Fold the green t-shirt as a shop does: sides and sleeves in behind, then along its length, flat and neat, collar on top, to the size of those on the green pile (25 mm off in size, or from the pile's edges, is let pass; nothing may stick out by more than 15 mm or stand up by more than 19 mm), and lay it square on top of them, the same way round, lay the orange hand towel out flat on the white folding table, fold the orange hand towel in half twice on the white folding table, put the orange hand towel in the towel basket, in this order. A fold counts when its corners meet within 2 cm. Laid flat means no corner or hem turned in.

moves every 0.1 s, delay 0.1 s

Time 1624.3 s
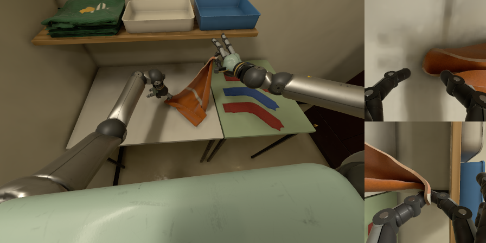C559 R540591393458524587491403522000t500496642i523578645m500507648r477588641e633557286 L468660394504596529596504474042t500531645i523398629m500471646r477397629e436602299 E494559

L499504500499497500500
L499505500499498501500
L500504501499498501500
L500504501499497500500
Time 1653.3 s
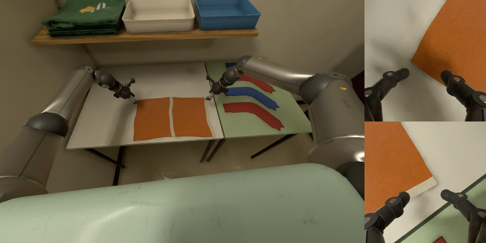C559 R544658397469591527547490588044t500468645i523601631m500530646r477603629e602566316 L422658391526591531559511420044t500532645i523397629m500469646r477399631e395587294 E494559

R498503509499504502500 L499503509
L499500502
hold
L501499497500500500500
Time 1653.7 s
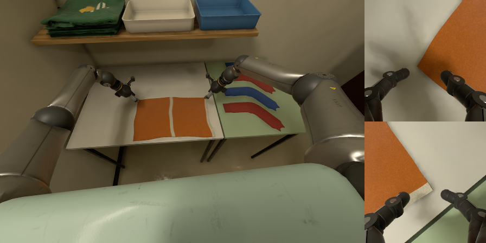C559 R543660400468591526551493586044t500468645i523601631m500530646r477603629e598568318 L422660395527591531563508423044t500532645i523397629m500469646r477399631e400584298 E494559

L500499498
hold
R500501499
R500504499e495504503 L501504498e504502504
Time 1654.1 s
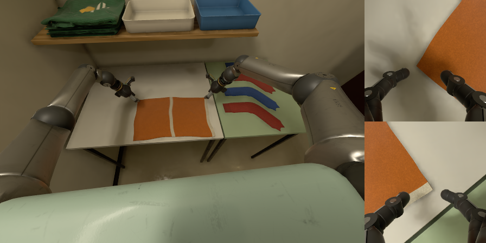C559 R543660400468591527551493586044t500468645i523601631m500530646r477603629e598568318 L422660395528591531563507423044t500532645i523397629m500469646r477399631e400584299 E494559

R500510499e495511503 L501511498e504509504
R500515499e496516502 L500515498e504514504
R500513499e496515502 L500512499e504512503
R500505499e497508502 L500505498e503506503
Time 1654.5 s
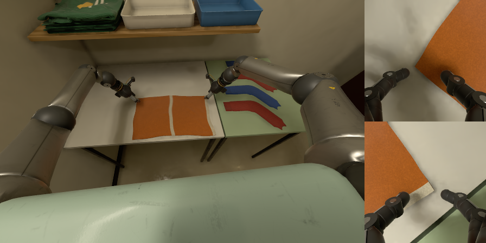C559 R543661400468591526551493586044t500468645i523601631m500530646r477603629e598568318 L421661395527591531563507423044t500532645i523397629m500469646r477399631e401584299 E494559

L501500498
hold
hold
hold
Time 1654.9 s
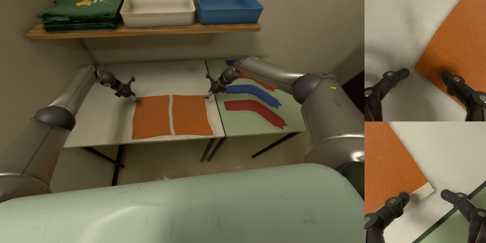C559 R543660401468591527551493586044t500468645i523601631m500530646r477603629e598568318 L422660395527591531563507423044t500532645i523397629m500469646r477399631e400584299 E494559

R499501498499501499500t500501500i500502498m500499500 L502500498499498500500t500498500r500498498
R497502498498502499500 L503501498498497501500t500499499
R496502498497503498500t500507499i500501499m500489498r500499501 L504502498498496501500t500493498i500501501m500509498r500499499
R496503498497504498500t500501500i500502498m500499500r500500499 L505502499498495500500t500498500i500501500m500501501r500498498
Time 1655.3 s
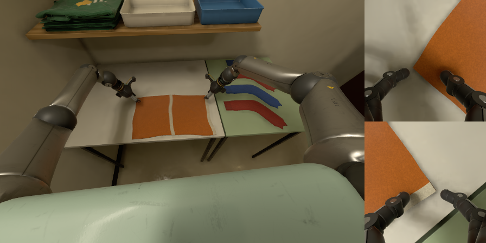C559 R543661400469592525553494585043t500469645i523600631m500530646r477603629e597568319 L422661395526592530565506425043t500530645i523397629m500470646r477400631e401584299 E494559

R495503497497504498500t500503500m500497500r500499500 L505502499497495500500m500500501
R496504497497504498500t500500501i500503497m500502501r500501499 L505502498497495501500t500492499i500501501m500511498r500499499
R496503497497503498500r500504497 L506502498498495501500t500501500i500496496m500501500r500496496
R496503497497503498500r500504496 L505502498498496501500t500501500i500496496r500496496
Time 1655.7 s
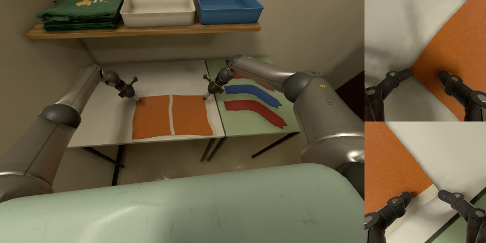C559 R541663399474594522557497582037t500472645i523600632m500526646r477599632e592569320 L425663395523593528571504430031t500526644i523401633m500477646r477401632e404584301 E494559

R496502498497503498500i500504496r500502498 L504502499498496500500r500496496
R497502498498503499500 L504501499498496500500i500496496r500497498
R498501498 Li500496496
R499500498 L501499498i500496496r500496496
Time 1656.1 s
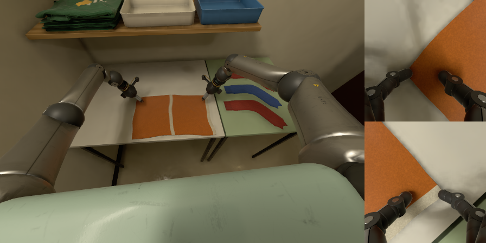C559 R540665399476595520561498579037t500471645i523600631m500527646r477603629e588569322 L426664395521594527575502434036t500528645i523401632m500474646r477400631e407584302 E494559

Lr500498498
hold
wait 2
L500499497
hold
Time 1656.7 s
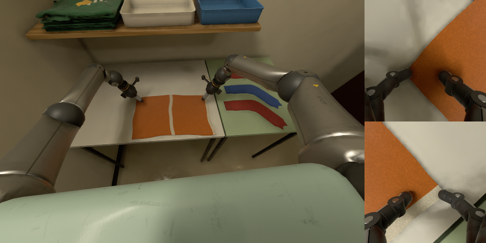C559 R540665399476595520561498579037t500471645i523600631m500527646r477603629e588569322 L426664395521594527575502434037t500528645i523401632m500474646r477397629e407584302 E494559

L500498497
hold
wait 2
R500500499 L501500498
R499501499 L501501499
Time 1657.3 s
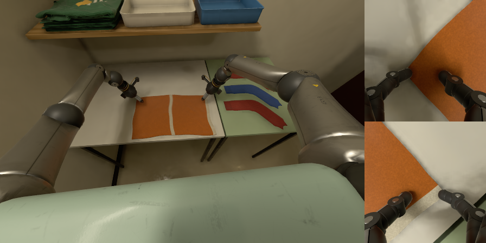C559 R540665399476595520561498579037t500471645i523600631m500527646r477603629e588569322 L426664394521594527575502434037t500528645i523401632m500474646r477397629e407584302 E494559

R499502499 L501502499
R499503499 L501502499
R500503499 L502503499
R499503499 L502503499
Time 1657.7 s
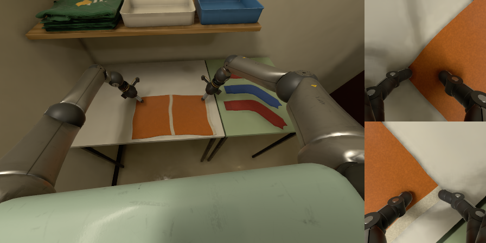C559 R539666399476595520561498579037t500472645i523600631m500527646r477603629e587570322 L426665395521594527575502434037t500528645i523401632m500474646r477397629e407584302 E494559

R499504500 L501504499
Lm500499500
R500503499500500499500 L501503499t500501501
Rt500499499 Lt500502501
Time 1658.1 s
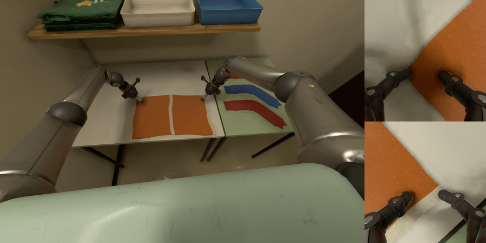C559 R539666400476595520561499579037t500472645i523600631m500527646r477603629e586570323 L427665396521594527575502434037t500528644i523401632m500474646r477397629e409584304 E494559

hold
hold
Rt500499500m500501500 Lm500499501
Rt500502501i500503498m500497500 L501503498t500498501i500496497m500502501
R499503498t500503501m500495500 L502503497t500496500m500504500
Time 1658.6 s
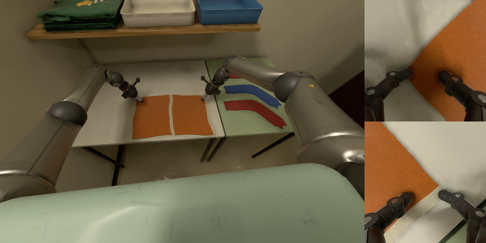C559 R539666400476595520561498579037t500472644i523600631m500527646r477603629e586570323 L427665396522594527575502434037t500528645i523401632m500473646r477397629e409583304 E494559

R499503497 L503503496m500505500
R498503496t500504501m500495500 L503504496t500495500m500505500
R498503496501500499500m500495500 L503503496501500501500t500496500m500505500
R498504496502500498500t500504500 L502503496501500502500t500496500m500505500
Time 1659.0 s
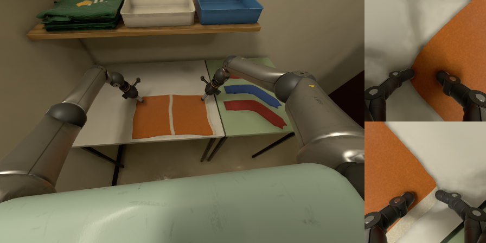C559 R538666399476595520561498579028t500476644i523602629m500522646r477603629e586571323 L428665395521594527575502434028t500524644i523398629m500478647r477397629e408584303 E494559

R499504496502500498500t500504500m500495500 L502504496501500502500t500496501m500505500
R499504496502500498500m500495500 L502504496502500503500m500505500
R499503497503500497500t500503501 L502504497502500503500t500497501m500505500
R499504497503500497500t500503501m500495500 L502504497502500503500t500496500m500505500
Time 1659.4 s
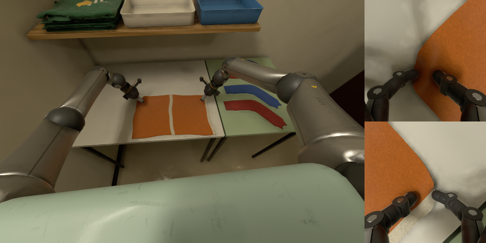C559 R537666398479595524560494580018t500480644i523603629m500516646r477603629e589571322 L429665394518594530575506434017t500519645i523397629m500484647r477397629e405588300 E494559

R499504497503501497500t500503501m500495500 L502504497502500503500t500496500m500505500
R499504496503501497500t500503501m500495500 L502505496502500503500t500496501m500505500
R499504496503500497500t500503501m500495500 L501504497502500503500t500497501m500505500
R499504497502500497500t500503501m500495500 L501504497502500503500t500497501m500505500
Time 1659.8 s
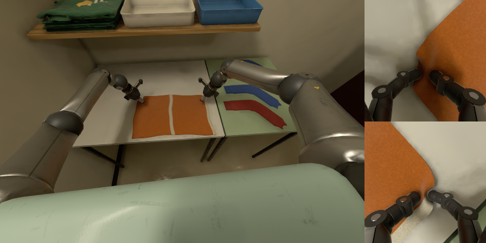C559 R536666397482594528560488579008t500485644i523603629m500511647r477603629e590571322 L430665394515593532574511434007t500514644i523397629m500489647r477397629e403590298 E494559

R500504498502500498500t500503501m500495500 L501505497502499503500t500497501m500506500
Rt500503501m500494500 Lt500497501m500506500
Rt500503501m500494500 L499504498t500497501m500507499
Rt500501501m500493499 Lt500501501m500508499
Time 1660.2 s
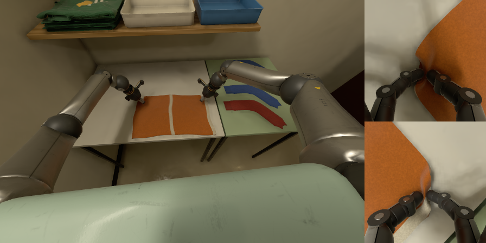C559 R536666397483594529560486579003t500488645i523603629m500509648r477603629e591571322 L430665393513593534574514435002t500511645i523397629m500491648r477397629e402591297 E494559

Rm500495498 Lt500495498i500501500m500513494r500501501
R502504499t500513494i500497503m500476487r500497503 Lt500482491i500504503m500532481r500505504
Rt500525486i500494505m500460472r500494505 Lt500471482i500506505m500545465r500506505
R501504498t500532479m500452459r500494505 L499504498t500467479i500506505m500548459r500506505
R501503498t500531480i500494505r500494505 Li500506505r500506505
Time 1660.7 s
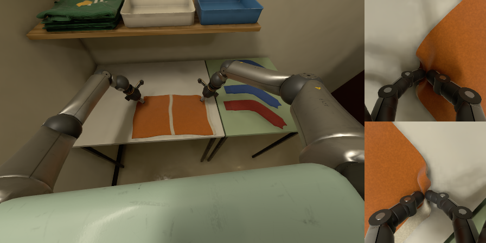C559 R536666397483594529560486579000t500489644i523599632m500507648r477599632e591571321 L430665393513593534574514434000t500510644i523402632m500493648r477402633e402591297 E494559

Ri500494505m500453460r500494505 Li500506505r500506505
Ri500493505m500453461r500494505 L499503498500500500500i500507505r500507505
Ri500493505r500493505 Li500507504r500507504
Li500507504r500506504
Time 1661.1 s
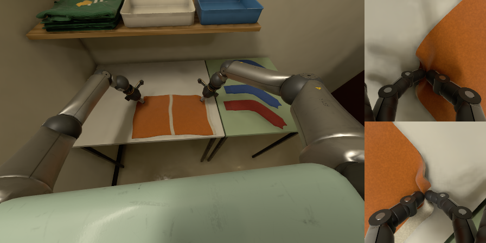C559 R536666397483594529560486579000t500490644i523591639m500507647r477592638e591571321 L430665393513593534574514434000t500510644i523410639m500493648r477410639e402591296 E494559

Ri500495503 Li500507504r500506504
Rr500498501 Li500507504r500507504
R501501498r500498501 L499502498i500507504r500504502
R501498498i500497502r500498501 L499499498
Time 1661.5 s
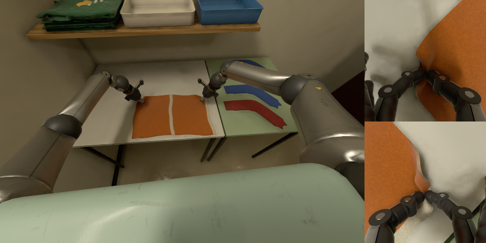C559 R536666397483594529560486579000t500490644i523586641m500506647r477588641e591571321 L430665393513593534574514434000t500510644i523418643m500493648r477418643e402591296 E494559

R501494497i500497502r500497502e500502500 L499495497i500503501r500501500
R500491497r500496502e501503499 L499492497r500502501
R500490497i500499500e501501499 L500490497t500469480i500501500r500503501
R500489497r500498501e500499500 L501488497i500501500r500503501
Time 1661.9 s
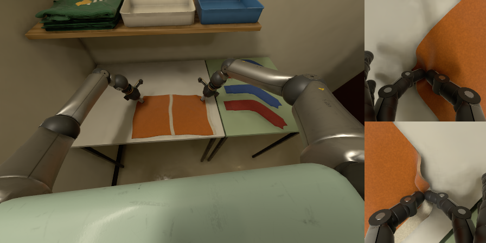C559 R536663395483594529560486579000t500489644i523583643m500505647r477584643e593571319 L430662392513593534574514434000t500509644i523421645m500493648r477419644e401591295 E494559

R502489498r500498501 L501489497
R501490499i500498501r500497501 L501491497r500502501
R503494500i500496502r500498501 L500493498
Rr500498501
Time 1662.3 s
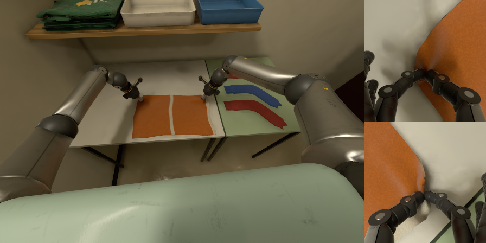C559 R537659395484594529560486579000t500490643i523583643m500504647r477581644e594570319 L430659391513593534574514434000t500509644i523422645m500493648r477422645e400590295 E494559

Rr500497501
Ri500498501r500498501
hold
Rr500499500
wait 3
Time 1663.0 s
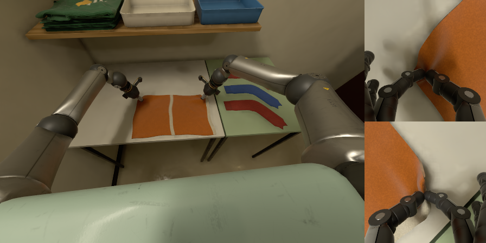C559 R537659395484594529560486579000t500490643i523579645m500504647r477578645e594570319 L430658391513593534574514434000t500509644i523422645m500493648r477422645e400590295 E494559

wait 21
R500494497502498499500 L500495497502502502500
R500490496503496498500 L500491496503504503500
R501489495504496498500 L500489494503505503500
R502490495505496498500 L501489494503506503500
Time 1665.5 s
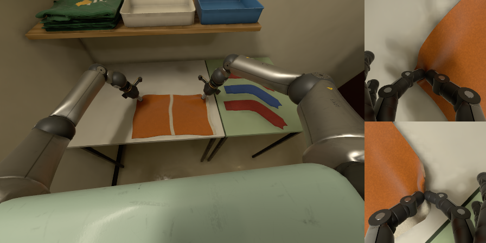C559 R537656394484593532556482581000t500490643i523579645m500504647r477578645e597569318 L430656390511592537570519431000t500509644i523422645m500493648r477422645e397590293 E494559

R501490495505496498500 L500490494504506503500
R501490495504495498500 L500490493504505503500
R500490493504495498500 L500490492504505503500
R501490492505495497500 L500490492504506504500
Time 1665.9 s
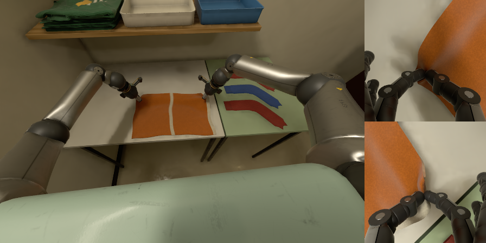C559 R537653392485592537551476583000t500490643i523579645m500504647r477578645e600568317 L430652388510591540564525428000t500509644i523422645m500493648r477422645e394591290 E494559

R502491492505495497500 L500491491504506504500
R502491492505495497500 L500491491504506504500
R502491491505494498500 L500491491504506504500
R501491490505494498500 L500491490504506504500
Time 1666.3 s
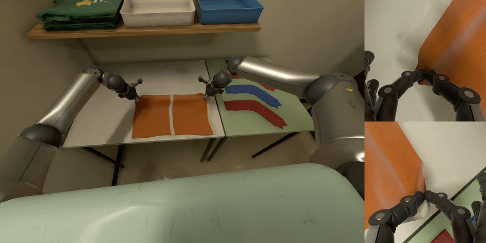C559 R537649389485589542543467584000t500490643i523579645m500504647r477578645e604566315 L430648385508589545556534424000t500509644i523422645m500493648r477422645e390591287 E494559

R502492490506494497500 L501492488504507504500
R502492489506494497500 L501492488504507504500
R501492487506493497500 L500492487505507504500
R502491486506493496500 L500492486505507504500
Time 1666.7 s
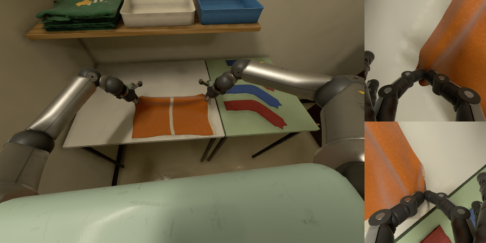C559 R538646385485586549534458584000t500490643i523579645m500504647r477578645e610565311 L430645380507586550546542421000t500508644i523422645m500493648r477422645e385591282 E494559

R502491484505492496500e510494493 L500492484505508504500
R502492484505492497500e510493492 L500492483505508504500
R502494482506493497500 L500494482505508504500
R502495480506493496500 L500494482505507504500
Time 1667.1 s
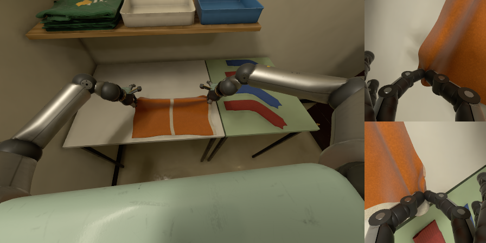C559 R539642379483583554522450584000t500490643i523579645m500504647r477578645e615563307 L430642374508583556534550420000t500508643i523422645m500493648r477422645e379591275 E494559

R503496480506492496500 L501496480505507504500
R503498480505492497500 L501498479505508504500
R503500477504493497500 L501500477504508503500
R502501475503493497500 L501501475503507503500t500474483m500543463
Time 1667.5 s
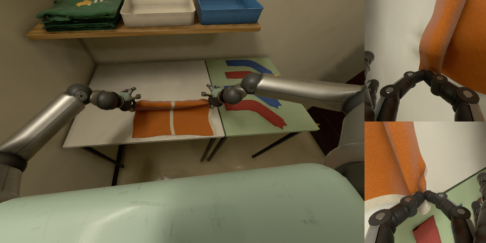C559 R540641371481579558510442581000t500490643i523579645m500504647r477578645e621563301 L431641365510579561521558421000t500505642i523422645m500496647r477422645e373590267 E494559

R502503474503493498500 L501503474502507503500m500544462e487493481
R502504474503493498500 L502504474502507503500
R502505475503493498500 L502504475502506502500
R502506476502494498500 L502505476502506502500
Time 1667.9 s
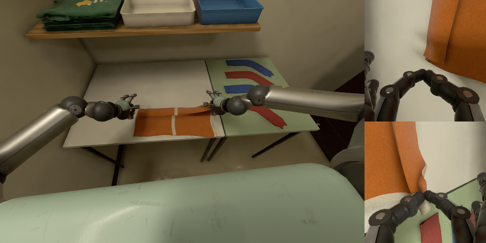C559 R541643359478577560498438579000t500491643i523579645m500504647r477578645e628564293 L431642353513577562510562422000t500505642i523422645m500496647r477422645e366587256 E494559

R502507477501494498500 L501507477501506502500
R502507479501495498500 L501508479500505502500t500477485i500503502m500541465r500503501
R502509481500495498500 L501510481500505501500t500483489i500507503m500535474r500507503
R502512482499496498500e504500495 L501511482500504501500t500489493i500507503m500527482r500507503
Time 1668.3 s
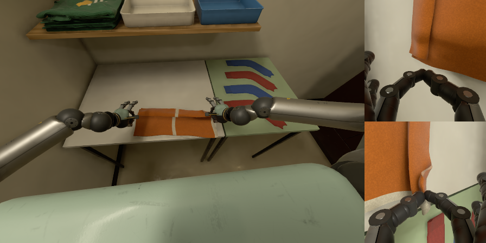C559 R542647350475577559490438578000t500491643i523579645m500504647r477578645e631565288 L432646345516577562502562422000t500505642i523425646m500496647r477425646e363585248 E494559

R501512482500496499500 L501512483499504501500t500495496i500507503m500518489r500507503
R501512483500496499500 L501512483499504501500t500501499i500507502m500508495r500507502
R502512484499497498500 L501512484499503502500t500504501i500500499m500501499r500500499
R501512485499497498500 L501512485499503502500t500504501i500490496r500490496
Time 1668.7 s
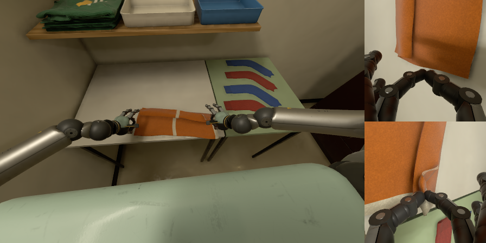C559 R542652343474578557484439577000t500491643i523579645m500504647r477578645e632566285 L432652338517578560496561421000t500509642i523433649m500496646r477432649e362584244 E494559

R501512486498498498500 L501512486498502502500i500484493m500501499r500484493
R501512487498499498500 L501511486498501501500i500484493r500484493
R501512487498499498500 L502511487498501501500t500508501i500474484m500497501r500474483
R501511488498499498500 L501511488497501502500t500504501r500479486
